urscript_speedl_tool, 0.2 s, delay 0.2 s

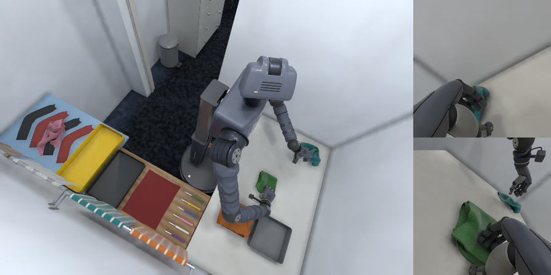R 553 1284 131, 14 97 18, 60 -22 77, 40, tips 15 17 124, 21 72 126, 4 71 125, -13 72 121, -28 73 109. L 827 1197 351, 25 97 -6, -94 26 21, 28, tips 15 -25 125, 21 -69 125, 4 -68 125, -12 -68 122, -27 -71 109. Base. Camera 2085, 11 92 38, 99 -12 0

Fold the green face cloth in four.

speedl(in_tool([-0.002, 0.013, 0.003, -0.05, 0.00, 0.02]), a=5) # right
rq_move(187) # right
set_thumb([0.000, 0.015, 0.000]) # right
set_index([0.000, -0.012, 0.000]) # right
set_middle([0.000, -0.015, 0.000]) # right
set_ring([0.000, -0.016, 0.000]) # right
set_little([0.000, -0.015, 0.000]) # right
speedl(in_tool([0.000, 0.000, 0.000, 0.00, 0.00, 0.00]), a=5) # left
rq_move(180) # left
set_thumb([0.000, 0.000, 0.000]) # left
set_index([0.000, 0.000, 0.000]) # left
set_middle([0.000, 0.000, 0.000]) # left
set_ring([0.000, 0.000, 0.000]) # left
set_little([0.000, 0.000, 0.000]) # left
set_base([0.000, 0.000, 0.00])
